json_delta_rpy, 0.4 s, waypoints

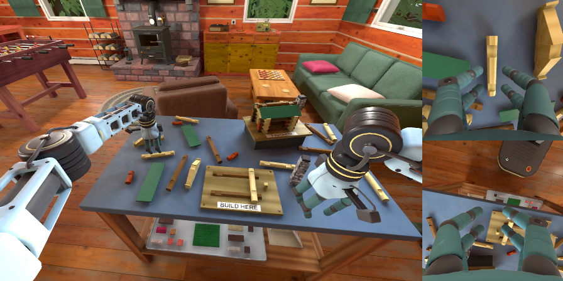R 397 -174 190, 1 -1 -100, -34 94 -1, 32, tips 19 -24 131, 19 24 131, -19 24 131, -19 -24 131. L 617 389 61, 6 3 -100, 91 40 7, 31, tips 19 23 131, 19 -24 131, -19 -24 131, -19 24 131. Base. Head 13 40. Camera 137 20 574, 74 18 -65, 23 -97 0

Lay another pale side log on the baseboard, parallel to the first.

{"right": {"position": {"x": 0.2, "y": 0.0, "z": -0.1}, "thumb": {"thumb_x": 0.0, "thumb_y": -0.3, "thumb_z": -0.1}, "index": {"index_x": 0.0, "index_y": -0.2, "index_z": -0.1}, "middle": {"middle_x": 0.0, "middle_y": -0.1, "middle_z": -0.1}, "ring": {"ring_x": 0.0, "ring_y": -0.9, "ring_z": -0.1}}, "left": {"position": {"x": 1.5, "y": -2.7, "z": -43.4}, "grip": 0.28, "thumb": {"thumb_x": 0.0, "thumb_y": 0.2, "thumb_z": 0.0}, "index": {"index_x": 0.0, "index_y": -0.4, "index_z": 0.3}, "middle": {"middle_x": 0.0, "middle_y": -0.4, "middle_z": 0.3}, "ring": {"ring_x": 0.0, "ring_y": 0.3, "ring_z": 0.3}}}
